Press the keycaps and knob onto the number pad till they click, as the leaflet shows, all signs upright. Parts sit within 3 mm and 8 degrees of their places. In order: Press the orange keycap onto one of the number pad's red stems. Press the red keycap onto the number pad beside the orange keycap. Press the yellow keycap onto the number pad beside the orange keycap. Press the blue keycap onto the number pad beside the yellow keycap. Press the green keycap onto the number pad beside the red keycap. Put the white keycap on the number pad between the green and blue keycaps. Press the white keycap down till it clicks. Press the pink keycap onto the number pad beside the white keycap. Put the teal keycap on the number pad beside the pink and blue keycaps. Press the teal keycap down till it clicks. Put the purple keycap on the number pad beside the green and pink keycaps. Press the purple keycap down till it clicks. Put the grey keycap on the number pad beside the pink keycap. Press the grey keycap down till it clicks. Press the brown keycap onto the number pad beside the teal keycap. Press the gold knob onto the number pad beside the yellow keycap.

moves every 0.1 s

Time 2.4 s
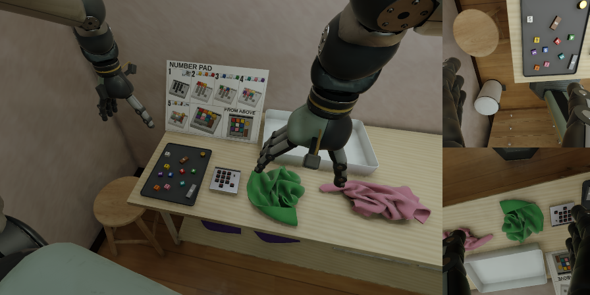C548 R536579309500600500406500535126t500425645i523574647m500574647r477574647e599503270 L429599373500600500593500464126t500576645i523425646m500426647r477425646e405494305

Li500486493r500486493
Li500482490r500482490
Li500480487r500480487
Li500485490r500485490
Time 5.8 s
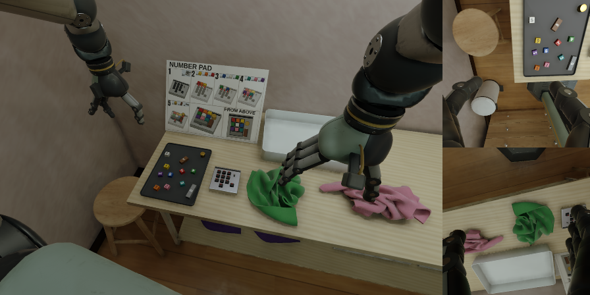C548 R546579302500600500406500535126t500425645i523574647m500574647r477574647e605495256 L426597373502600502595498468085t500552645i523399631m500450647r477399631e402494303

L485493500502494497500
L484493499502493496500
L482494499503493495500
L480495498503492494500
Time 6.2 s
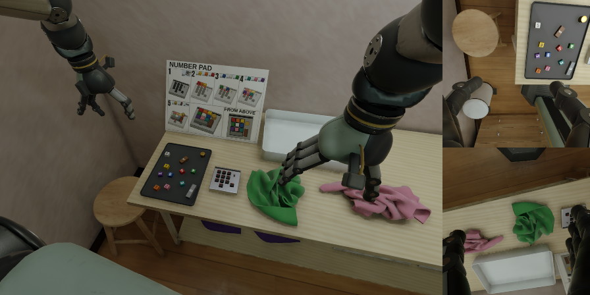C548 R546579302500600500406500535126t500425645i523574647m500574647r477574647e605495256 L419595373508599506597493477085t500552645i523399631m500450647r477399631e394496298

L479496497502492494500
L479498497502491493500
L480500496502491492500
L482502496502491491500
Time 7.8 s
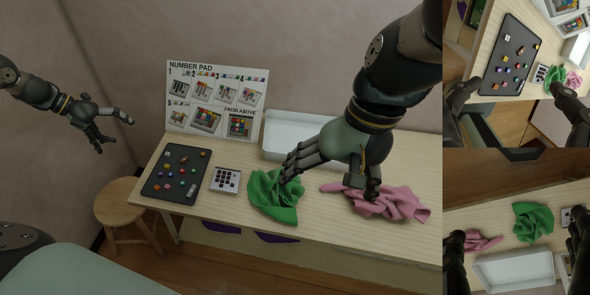C548 R547579302500600500406500535126t500425645i523574647m500574647r477574647e606495256 L419613374565574517573433513085t500552645i523399631m500449647r477399631e365542286

L547512507498504489500
L550509507498505491500
L551508505498506493500e514526527
L551506503498507495500e517517529
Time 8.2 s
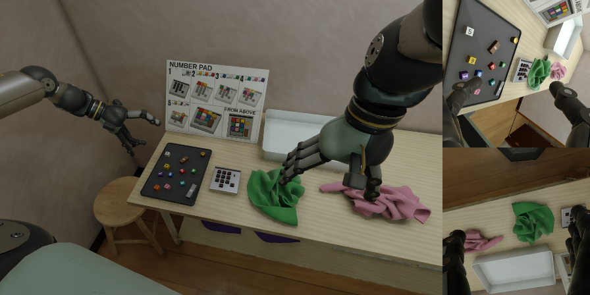C548 R547579302500600500406500535126t500425645i523574647m500574647r477574647e606495256 L440619377576565509564424511085t500552645i523399631m500449647r477399631e370556295

L553504503498508497500e521514533
L552505500498509500500e524512532
L546504499498509502500e525505531
L542502498499509504500e526500530
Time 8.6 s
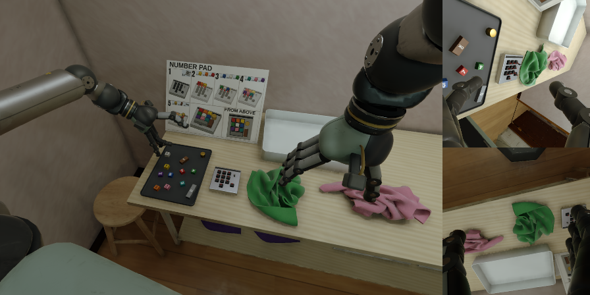C548 R547579302500600500406500535126t500425645i523574647m500574647r477574647e606495256 L462622377577564496564423505085t500552645i523399631m500449647r477399631e379560309

L538499499500509505500e527495529
L533499498501508507500e526491528
L529498499502508509500e527487525
L522499499502508511500e528484524
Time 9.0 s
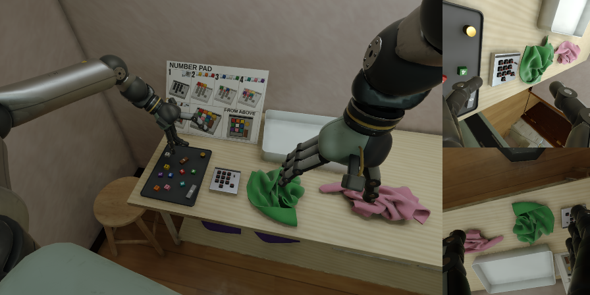C548 R547580301500600500406500535126t500425645i523574647m500574647r477574647e606495256 L477622377569571487571430496085t500552645i523399631m500449647r477399631e390557320

L515499500502507512500e527479521
L507499501503506513500e524477517
L501498503504505515500e525477515
L495497504504504516500
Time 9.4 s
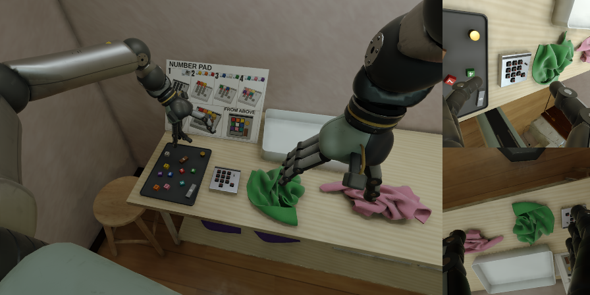C548 R546579301500600500406500535126t500425645i523574647m500574647r477574647e605495255 L480622378552584485583446486085t500552645i523399631m500449647r477399631e400546328

L489497505504503516500e521476510
L485496507504502516500e520475508
L482492509505501516500e519476506
L481491508505501515500e517479504
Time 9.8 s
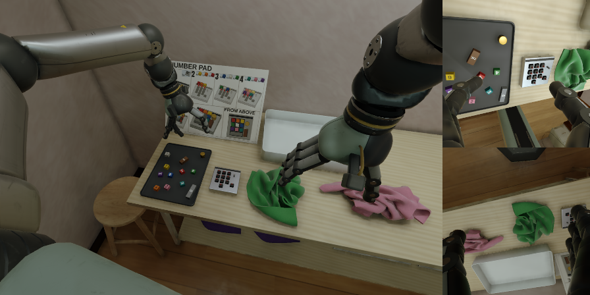C548 R546579301500600500406500535126t500425645i523574647m500574647r477574647e605495256 L473621382530595489593468480085t500552645i523399631m500449647r477399631e408537331

L480489508505501514500e516480503
L480488508504500513500e515481502
L482488507504500511500e513483501
L484489506503500510500e513486501
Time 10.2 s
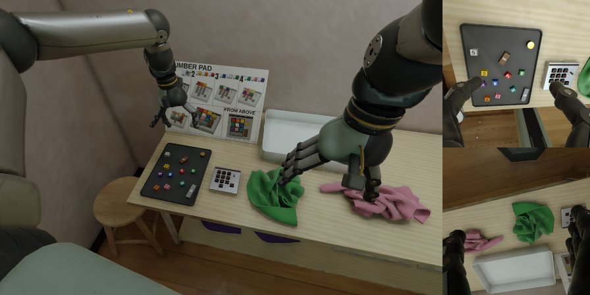C548 R546579301500600500406500535126t500425645i523574647m500574647r477574647e605495256 L464616386512599495597487478085t500552645i523399631m500449647r477399631e413528331

L486490505503499508500e511488501
L488490504503499507500
L491492502502500505500
L494494501502500504500
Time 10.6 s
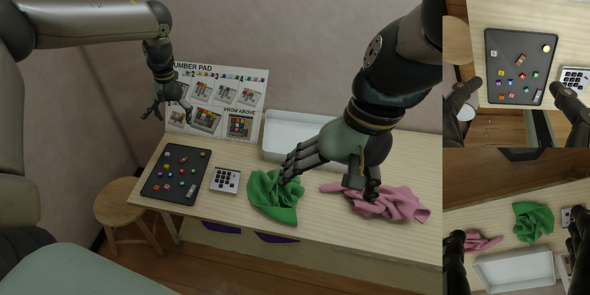C548 R546579301500600500406500535126t500425645i523574647m500574647r477574647e605495256 L458613389502600499598498479085t500552645i523399631m500449647r477399631e415524330

L497496500
hold
L500499499
hold
hold
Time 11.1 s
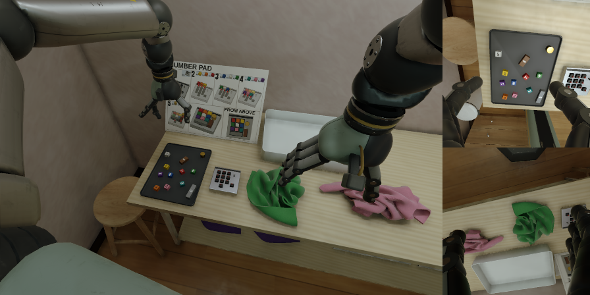C548 R546579301500600500406500535126t500425645i523574647m500574647r477574647e605495256 L457612389500600500598500479085t500552645i523399631m500449647r477399631e415523330

L500500497t500498500i500498498m500502500r500498498
L499503493t500494500m500505500
L496510486500502501500t500491496m500509497
L492518478500504501500t500490492m500511492
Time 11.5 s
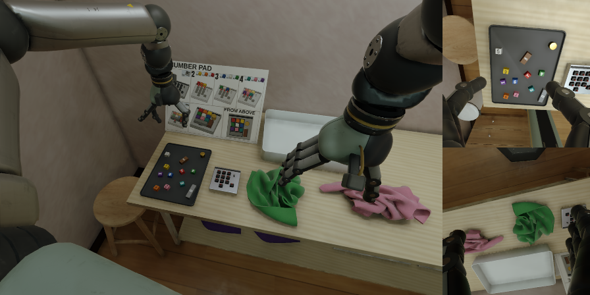C548 R546579301500600500406500535126t500425645i523574647m500574647r477574647e605495256 L456616385499600500597501477071t500545643i523400631m500457645r477400631e413524330

L488528468500506501500t500492492m500511488
L485535461500507501500t500493492m500510487
L482542454500508501500t500492490m500509492e471517488
L482545452501508501500t500491492m500509496
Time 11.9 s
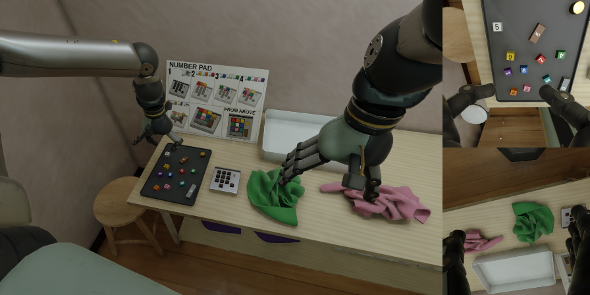C548 R546579301500600500406500535126t500425645i523574647m500574647r477574647e606495256 L449632368497600501594503466047t500535633i523400631m500470632r477400631e400530325

L483544454501508501500t500493495m500510499e474526488
L485540458500507501500t500495498m500510499e477532489
L488533466500506501500t500496500m500506500e483528491
L490527474500504501500t500496501m500505500e488519493
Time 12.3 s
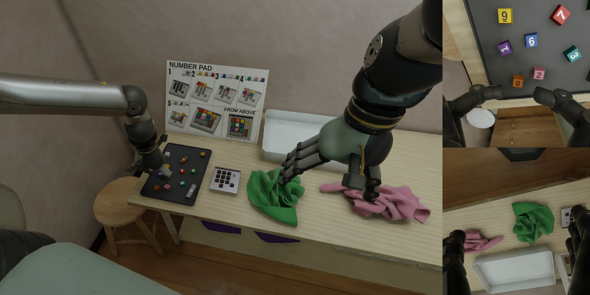C548 R547579302500600500406500535126t500425645i523574647m500574647r477574647e606495256 L442650352496600502590505457030t500528628i523400631m500480631r477400631e390543320

L495516485501502501500t500495501e495510497
L498509491500501500500t500494501e497508498
L500504496t500495500e500505500
Lt500495500e501501501
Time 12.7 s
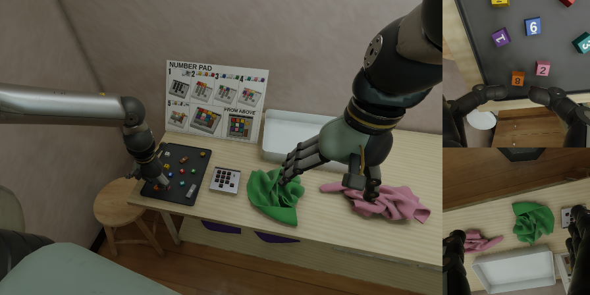C548 R547579302500600500406500535126t500425645i523574647m500574647r477574647e606495256 L441654349495600502590505456022t500522629i523400631m500483631r477400631e388546318

Lt500500499m500501499
Lt500498498i500499499m500506497r500499499
Lt500499500i500498498m500499500r500498498
L500502499501500500500t500498500m500501500
